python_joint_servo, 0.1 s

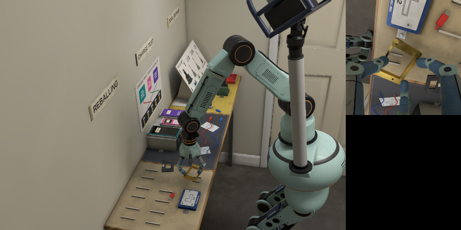R joints -39 31 110 -11 33 53, 343 295 859, 1 -1 -100, 100 -8 1, 57, tips 0 -39 147, 29 20 147, -29 20 146. Torso joints 264. Base. Camera -209 1445 1958, 40 -74 -54, -90 -44 -6
arm.servo_j([-0.683, 0.540, 1.922, -0.196, 0.576, 0.920])
arm.gripper.move(0.057)
arm.move_thumb(0.000, -0.039, 0.147)
arm.move_index(0.029, 0.020, 0.147)
arm.move_middle(-0.029, 0.020, 0.146)
torso.move(0.264)
base.move(0.000, 0.000, 0.000)

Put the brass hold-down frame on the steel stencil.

arm.servo_j([-0.775, 0.587, 1.833, -0.184, 0.625, 0.882])
arm.gripper.move(0.042)
arm.move_thumb(0.000, -0.031, 0.145)
arm.move_index(0.024, 0.014, 0.144)
arm.move_middle(-0.025, 0.015, 0.145)
